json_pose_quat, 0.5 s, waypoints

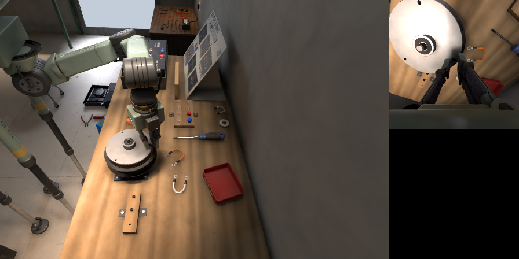R 626 -335 122, 0 0 -100, 92 38 0, 15. Camera 649 -766 636, 18 66 -73, 98 -19 7
{"arm": {"position": [0.626, -0.335, 0.122], "rotation": [0.002, 0.555, 0.832, -0.001], "gripper": 0.015}}

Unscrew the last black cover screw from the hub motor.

{"arm": {"position": [0.627, -0.334, 0.117], "rotation": [0.002, 0.553, 0.833, 0.000], "gripper": 0.000}}
